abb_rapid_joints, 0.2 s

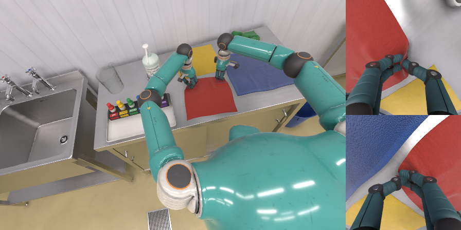R joints 86 29 -63 60 79 -91 -91, 577 -87 921, 1 1 -100, -73 68 0, 0, tips 0 1 140, 12 0 143, -12 2 143. L joints 88 31 -67 59 -97 89 88, 582 98 923, 1 -1 -100, 72 69 0, 0, tips 0 6 142, 12 -8 145, -12 -9 145. Torso joints 483. Base. Camera -52 177 1665, 53 6 -85, -18 -97 -18
T_ROB_R: MoveAbsJ [85.6,29.5,-63.0,59.8,78.8,-91.5,-91.3], vmax, fine, tool0;
T_ROB_R: g_MoveTo 0.0;
T_ROB_R: Set_thumb [0.0,0.7,139.8];
T_ROB_R: Set_index [11.5,-0.2,142.7];
T_ROB_R: Set_middle [-11.5,2.4,143.5];
T_ROB_L: MoveAbsJ [87.5,31.2,-67.4,58.8,-97.0,89.2,88.2], vmax, fine, tool0;
T_ROB_L: g_MoveTo 0.0;
T_ROB_L: Set_thumb [0.0,5.7,141.5];
T_ROB_L: Set_index [11.5,-8.3,144.6];
T_ROB_L: Set_middle [-11.5,-9.0,144.8];
Set_torso [482.8];
Set_base [0.0,0.0,0.0];

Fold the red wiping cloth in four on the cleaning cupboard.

T_ROB_R: MoveAbsJ [86.2,29.4,-62.9,59.4,79.5,-92.7,-92.9], vmax, fine, tool0;
T_ROB_R: Set_thumb [0.0,13.0,132.0];
T_ROB_R: Set_index [11.5,-10.4,137.3];
T_ROB_R: Set_middle [-11.5,-11.6,136.5];
T_ROB_L: MoveAbsJ [87.9,31.4,-67.3,59.2,-96.5,89.9,86.9], vmax, fine, tool0;
T_ROB_L: Set_thumb [0.0,-11.0,132.3];
T_ROB_L: Set_index [11.5,6.3,137.7];
T_ROB_L: Set_middle [-11.5,7.1,137.8];
Set_base [0.0,0.2,0.0];
